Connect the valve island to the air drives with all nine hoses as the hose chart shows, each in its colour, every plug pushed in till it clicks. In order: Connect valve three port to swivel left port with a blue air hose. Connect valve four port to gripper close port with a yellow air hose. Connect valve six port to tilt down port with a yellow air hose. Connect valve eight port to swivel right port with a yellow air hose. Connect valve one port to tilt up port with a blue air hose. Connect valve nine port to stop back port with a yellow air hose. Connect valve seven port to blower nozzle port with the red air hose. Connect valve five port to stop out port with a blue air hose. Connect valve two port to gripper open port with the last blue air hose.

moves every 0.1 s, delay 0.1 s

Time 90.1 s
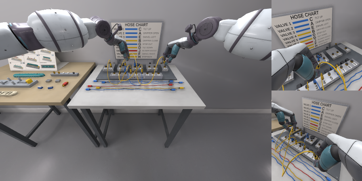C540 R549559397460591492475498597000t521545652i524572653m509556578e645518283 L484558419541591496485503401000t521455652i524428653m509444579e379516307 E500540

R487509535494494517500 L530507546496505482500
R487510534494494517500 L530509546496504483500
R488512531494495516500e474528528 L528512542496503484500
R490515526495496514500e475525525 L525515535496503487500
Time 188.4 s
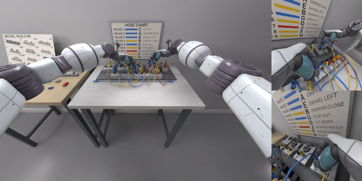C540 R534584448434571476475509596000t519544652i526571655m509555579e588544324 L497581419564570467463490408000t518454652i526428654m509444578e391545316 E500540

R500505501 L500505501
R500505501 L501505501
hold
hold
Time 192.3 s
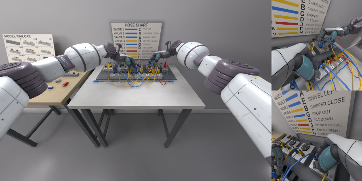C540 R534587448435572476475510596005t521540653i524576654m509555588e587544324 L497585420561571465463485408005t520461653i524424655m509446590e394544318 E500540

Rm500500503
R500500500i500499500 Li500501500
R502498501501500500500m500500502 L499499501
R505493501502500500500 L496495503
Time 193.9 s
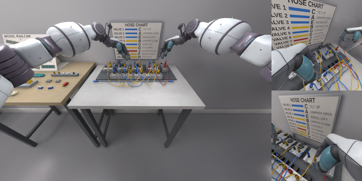C540 R556563433458590488481504598010t521537654i523579655m509554592e622522306 L478561424552580470468485406009t522463653i523421655m509446592e388526315 E500540

R522501473503503482500e523474477 L474501490504498514500
R522501472503502482500 L474502489505498515500
R522502472502502481500 L475503489505498515500
R522502473502503481500 L475501490505497515500
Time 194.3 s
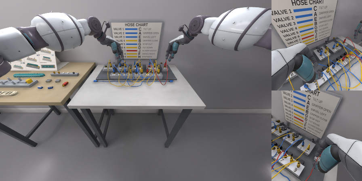C540 R567563421483598495487503599010t521537654i523579655m509554592e632512295 L466561420535591477475486404009t522463653i523421655m509446592e380517309 E500540

R521503473503503481500 L474502489504497515500e488480488
R521504474503503481500 L475502489504498515500e489482488
R519508476503503482500 L475502490504498515500e491483489
R515515480503503482500 L475504490504498515500e490486488
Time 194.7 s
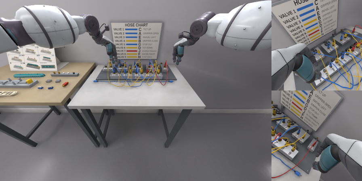C540 R578565410511599500492501600010t521537654i523579655m509554592e638507288 L454563415515598485481488403009t522463653i523421655m509446592e375510303 E500540

R509525488502503481500 L475503490505498515500e490486488
R503534493502503481500 L474504490505498515500e492487490
R500540496503503481500 L474506490504497515500e492488489
R499540498503504481500 L475507490504497515500
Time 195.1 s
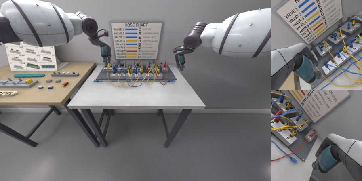C540 R582574405534594503496498600010t521537654i523579655m509554592e637506289 L443564412496600492487491401009t522463653i523421655m509446592e372506299 E500540

R498538498502503484500e481506521 L477511490504498515500
R496533499502502487500e482506519 L478517491504498515500
R492526499501501492500e484505516 L479524491504498515500
R489518500 L480529492504497515500
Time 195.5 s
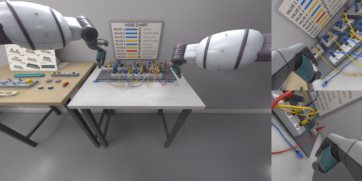C540 R583590403555584505500495600010t521537654i523579655m509554592e630509296 L432569408475597498492495400009t522463653i523421655m509446592e369503296 E500540

R487511500500500499500 L481532492505497514500
R485506500 L482532492505498514500e500505502
R484503500 L482530492504498514500e503504504
R485500500 L485526493503498512500e504504505
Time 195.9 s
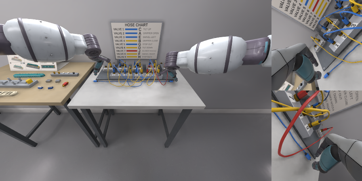C540 R576595403557582505500494600010t521537654i523579655m509554592e624510302 L421583404452588503497502400009t522463653i523421655m509446592e368506296 E500540

R489501499 L489520495502498509500e503507505
R493500500 L494512498502499505500e503504504
R497501500 L497506499501500503500e502501502
Le501500501
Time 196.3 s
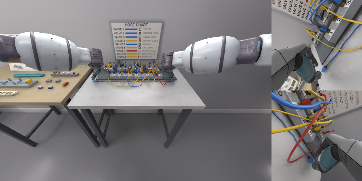C540 R572595403557582505500494600010t521537654i523579655m509554592e622510303 L417590402443582505499505400009t522463653i523421655m509446592e369508297 E500540

hold
hold
R500504496 L500508500500498500500
R500506493 L500514499500497500500
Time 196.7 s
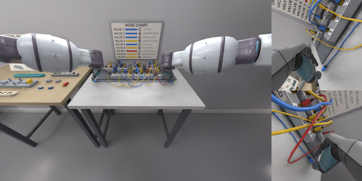C540 R572595403557582505500494600010t521537654i523579655m509554592e622510303 L416591402442581505498505400009t522463653i523421655m509446592e369508298 E500540

R500507490 L500515496
R500506489 L500511493
R500506489 L499507489
R500505491 L500505489
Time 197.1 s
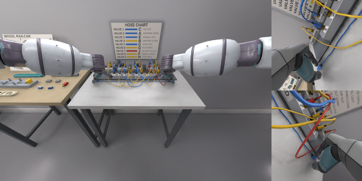C540 R572598399557582505500494600010t521537654i523579655m509554592e624512302 L416596400442581504501505400009t522463653i523421655m509446592e368511298 E500540

R500505495 L500504492e497499497
R500503499 L500504497e501497500
Rt501500500 Le500500500
R501502500 L500502500
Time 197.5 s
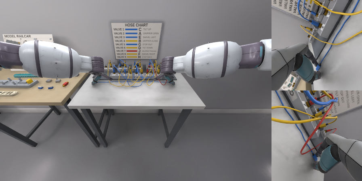C540 R572599397557582505500494600009t520538653i523579655m509554592e625512302 L416598397442581504501506400009t521463653i523421655m509446592e368511298 E500540

Rt502500500 Lt501500501
Rt502502500i501497500 Lt501500501i500501500
Rt501504500i501494500 Lt501497500i500504500
Ri501494500 Lt501495500
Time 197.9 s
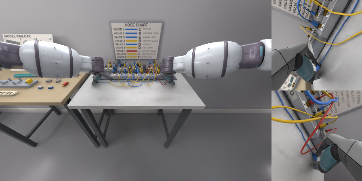C540 R572599397557582505500494600008t520538653i523579655m509554592e625512302 L417597397442581504501505400008t520462653i523421655m509446592e368511298 E500540

Rt501505500i500494500 Li501505500
Rt501504500i500498499 Lt501496500i500501500
Rt501504500 Lt501495500i500499500
Rt501501500i501496499 Li500499500
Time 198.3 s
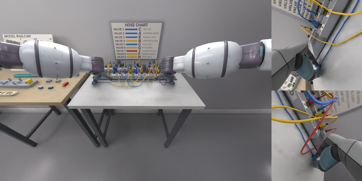C540 R572599397557582505500494600001t520543653i524573656m509554592e625512302 L416597397442581504501505400002t520458653i524425655m509446592e368511298 E500540

Rt502503499i501493499m500500499 Lt501495500
Rt502505498i501491498m500499496 Lt501495500
Lt501498499i500502499
Rm500500496 Lt502496498i501506498m500500498
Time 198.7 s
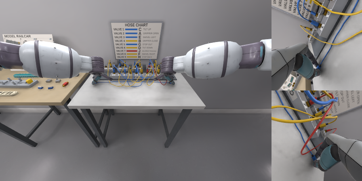C540 R572599397557582505500494600000t521543653i524571655m509554590e625512302 L416597397442581504501505400000t520454654i524424655m509446592e368511298 E500540

Rt501506499m500500496 Lt502496498i501507498m500501496
Rm500500496 Li501506499
Lm500500496
Rm500501497 Lm500500496
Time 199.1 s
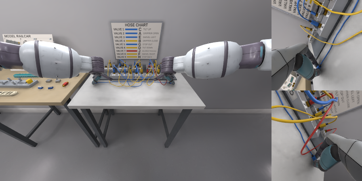C540 R572599397557582505500494600000t521544653i524571655m509554586e625512302 L416597397442581504501506400000t521453653i524426654m509447589e368511298 E500540

Lm500500496
Lm500500497
R500502499 L500502499
R500502494e500497499 L500502493m500499498
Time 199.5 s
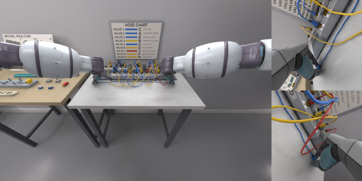C540 R572599397557582505500494600000t520544653i524571655m509555583e625512302 L416597397442581504501506400000t521453653i524426655m509446585e368511298 E500540

R501502486 L501502486
R502502475 L501502476e486511490
R503502468 L501502468e483513487
R503502463 L502502463
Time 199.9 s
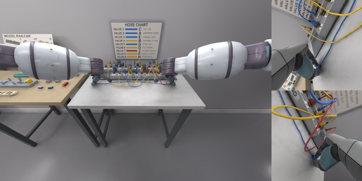C540 R572599389557582506499494600000t520544653i524571655m509555583e629511298 L417597389442581504501506400000t521453653i524426655m509445583e362514293 E500540

R504502461e516500485 L503502461
R505502459e516499484 L505502459
R505503457e518507483 L506502457
R506503456e521516481 L506502456
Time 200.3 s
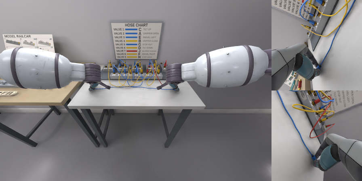C540 R573599372557582506499493600000t520544653i524571655m509555583e637512290 L419598373442581505500507400000t521453653i524426655m509445583e357514287 E500540

R506503457 L506502457
R506503457 L506502457498500500500
R506503457498501499500 L505502458e492499490
R505503462 L505502462
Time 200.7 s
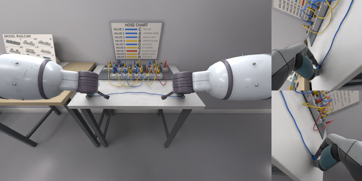C540 R575599356557582506499493600000t520544653i524571655m509555583e644516283 L421597356442582505500506400000t521453653i524426655m509445583e353515283 E500540

R505503469e509501488 L504502469
R503503479499501500500 L502502479
R502503488t502504499i501495499 L501502488t500497499i500504499
R501503495t501501500i500498500 Lt500499500i500501500
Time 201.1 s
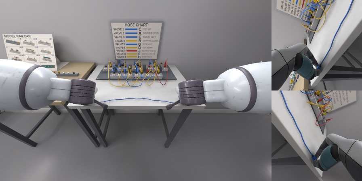C540 R577599343557582506500493600000t520544653i524571655m509555583e648517278 L423597343443582505500506400000t521453653i524426655m509445583e351515280 E500540

Rt500499500i500500499 Lt500501500i500499500
Ri500500499
Rt500499500i500500499 L500502500t500501500i500499500
Rt500498500i500501500 Lt500501500i500499500
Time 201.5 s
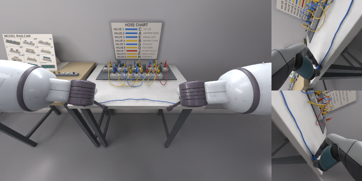C540 R577599341557582505500494600001t520543653i524574655m509555583e649517278 L423597342442582504500505400000t520454653i524425655m509445583e351515280 E500540

Rt500496500i500502500 Lt501503500i500497500
Rt500494500i499506500m500500503 Lt500504500i499495500
Rt501496500i499507500m500501504 Li499494500
Ri499507500m500502505 Lt500502500
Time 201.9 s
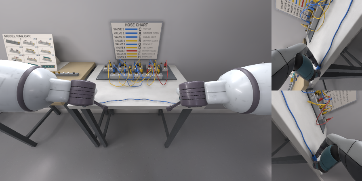C540 R577599341557582505500494600006t520539653i524575654m509555584e649517278 L423597342442582504500505400003t521458653i523422654m509445583e351515280 E500540

Ri499506501m500500503 Li499496500
Rm500500503 Li500497500
hold
Rm499500502 Li500499500
Rm499500502 Li500500501
R500502500500500500500i500501500
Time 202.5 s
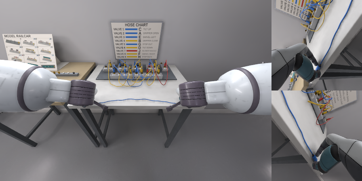C540 R577599341557582505500494600010t521538653i523581655m508556590e649517278 L423597342442582504500505400006t521459653i523418654m509445583e351515280 E500540

R499502499503500498500m500499502 L501501499504499502500i500501501
R499502498507501495500 L502501498508499505500
R498502498510502492500i500499501 L502502497510499508500t500503500i500502499m500500503
R497502497512502491500i500498500m500500501 L502502496512498509500i500503499m500502505e518502522
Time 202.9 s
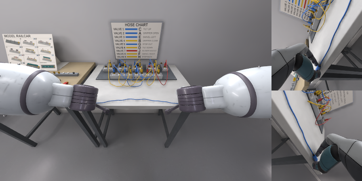C540 R577599341561578510501487599010t521538653i523581655m508555592e647518279 L424597341438578510501513401006t521459653i523419655m509445583e352516282 E500540

R496503496513502491500e480503525 L503503496513498509500i500502500m500502505e520501525
R497504496513502491500 L503503496512498509500t501502500m500501505
R496504497511502492500i500499500e478503524 L503504497510498508500e524503525
R496506497508502494500t501501500e467480529 L503506497508499506500i500502500m500498505e537479528
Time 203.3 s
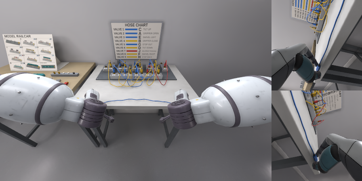C540 R575600339572566523501467594009t521538653i523579655m508555593e638520292 L425599340428566522501532405007t521462653i523421655m509447590e363518294 E500540

R499502498505501496500t501500500i500499500e468469524 L501503497506499504500e534467522
R501499498t501505499i501495499m500500499e481479511 L499499498t500494499i501508498m500499501
Rt501512497i502488497m500499496 L499499497t501486497i502515496m500500496
Rt500501500i500498500m500499500 Lt500500501i500500501m499500500e503496501
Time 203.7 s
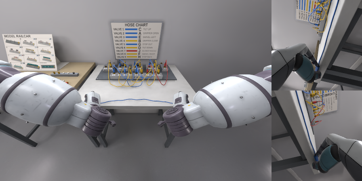C540 R575601339574562525500462593002t522542652i524574654m508555591e629512298 L424599339426562525500538407001t521458652i524428654m509446591e371510300 E500540

Rt500501500i500499500m500500501 Lt501502500i500499500
R500500500t501506498i501493498m500500498 L501500501t501496499i501505498m500500499
Rt502515495i503485495m500500496 Lt502484496i503516495m500500496
Rt502519494i503482493 Lt502478493i503521492
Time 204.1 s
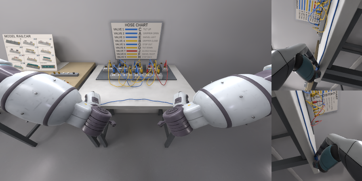C540 R575601339574562525500463593000t522543652i524573654m508554590e629512298 L425599339426562525500538407001t522459652i525429654m508446591e372509300 E500540

Rm500500496 Lm500500496
Rt503518494i503482493m500500496 Lt503480493m500500496
Ri503482493m500500496 Lt504480493m500500496
Rt504519493m500500496 Lm500500496
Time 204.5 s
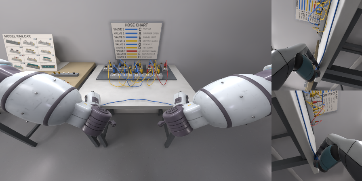C540 R575601339574562525500463593000t520545652i525572654m508554585e629512298 L425599339426562525500537407000t520457652i524430654m508446585e372509300 E500540

Rm500500496 Lm500500496
R499497501 L501497501499500500500
R498493501498499502500m500501497 L502493502498500498500t505480493m500499497
R495485503495498505500 L504486504496501495500
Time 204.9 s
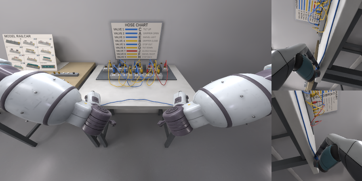C540 R575600339574563525500463593000t520545652i525572654m508554581e629511298 L425598339426563524500536407000t520457652i524430654m508446581e372508300 E500540

R492478506493498507500e518490479 L506479506494502493500e478492479
R484474511493496510500e521497478 L504474514494502490500e470500471
R477473518493495513500 L502475523495503487500e464507466
R471473524494494515500t506519494m500501499 L499475532496504484500e463513463
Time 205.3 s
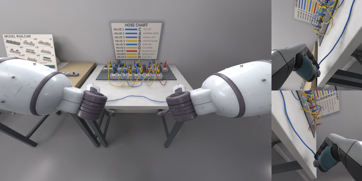C540 R569591343565573521500472596000t520545652i525572654m508555579e636508291 L427590344435573520502529404000t520457652i524430654m508445579e363506292 E500540

R466474528494494517500 L496475538497504482500
R464474529495494518500 L495475540498504482500e471515468
R464474530495494519500 L495475541499504481500e477517473
R464475530495493518500 L495476542499504481500e482512478
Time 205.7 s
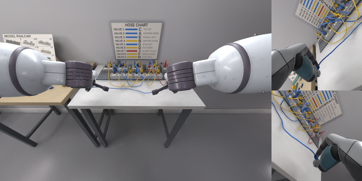C540 R552579356540590518497482598000t521545652i525572654m508556578e637503287 L427578362459589519504522403000t520457652i524430654m508445579e348512276 E500540

R464474530495493518500 L495475542499504481500e488504483
R464475531495494519500 L495476542498504481500e492501488
R464475531495494519500 L495476542498504481500e495503493
R464476531495493519500 L495477542498504481500e498501497
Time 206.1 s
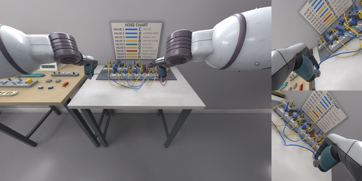C540 R535569369514598513492488599000t521545652i525572654m508556578e634502290 L426568380485598516504517402000t520457652i524430654m508445579e345513272 E500540

R464477531495494518500 L494478542499503481500t506480493i503519493m500500499
R464480531495494518500e490507513 L495479542499503481500
R463483532495494519500e487507515 L495483543498504481500
R463491533495494519500e485513518 L496490544498504482500
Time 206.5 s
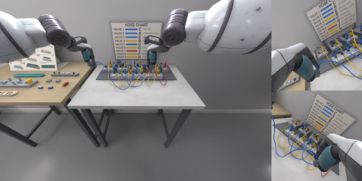C540 R520560380491599506486493599000t521545652i525572654m508556578e630503294 L425560395509599513503513401000t521457652i524430654m508444579e346513273 E500540

R462499533495494518500e481518522 L497498545497503482500
R461505534494493518500e479523524 L497503546497503482500
R460507535494493518500e476525525 L497504547497504482500
R460509534494494518500 L497505546497504481500
